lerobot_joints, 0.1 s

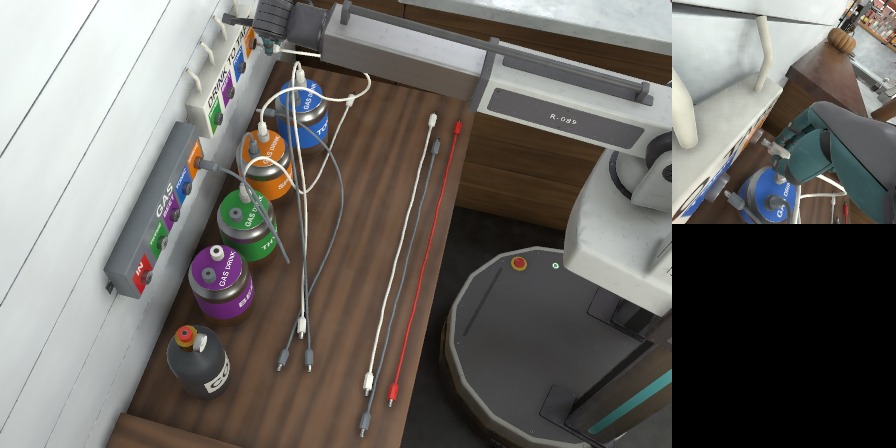R joints -15 94 258 -36 -82 89, 845 103 1066, 16 5 -99, 35 -94 1, 11, tips 16 34 122, 24 61 122, 5 60 122, -8 28 65, -17 31 56. Torso joints 709. Base. Camera 177 926 2155, 26 -42 -87, -85 -53 0
{"j1.pos": -15.0, "j2.pos": 94.0, "j3.pos": 257.9, "j4.pos": -36.5, "j5.pos": -82.3, "j6.pos": 88.8, "grip.pos": 12, "thumb_x.pos": 16.0, "thumb_y.pos": 34.2, "thumb_z.pos": 121.5, "index_x.pos": 24.0, "index_y.pos": 60.5, "index_z.pos": 122.4, "middle_x.pos": 5.0, "middle_y.pos": 60.3, "middle_z.pos": 122.5, "ring_x.pos": -8.0, "ring_y.pos": 28.4, "ring_z.pos": 64.6, "little_x.pos": -16.9, "little_y.pos": 31.2, "little_z.pos": 56.4, "t1.pos": 708.5, "forward.pos": 0.0, "left.pos": 0.0, "turn_left.pos": 0.0}

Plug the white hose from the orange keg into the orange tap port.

{"j1.pos": -14.9, "j2.pos": 94.1, "j3.pos": 258.6, "j4.pos": -36.4, "j5.pos": -82.0, "j6.pos": 88.2, "grip.pos": 0, "thumb_x.pos": 17.9, "thumb_y.pos": 54.4, "thumb_z.pos": 113.4, "index_x.pos": 22.3, "index_y.pos": 50.3, "index_z.pos": 119.4, "middle_x.pos": 5.0, "middle_y.pos": 47.9, "middle_z.pos": 116.7, "ring_x.pos": -8.1, "ring_y.pos": 28.5, "ring_z.pos": 63.2, "little_x.pos": -16.5, "little_y.pos": 31.2, "little_z.pos": 57.0, "t1.pos": 708.5, "forward.pos": 0.2, "left.pos": 0.0, "turn_left.pos": 0.0}
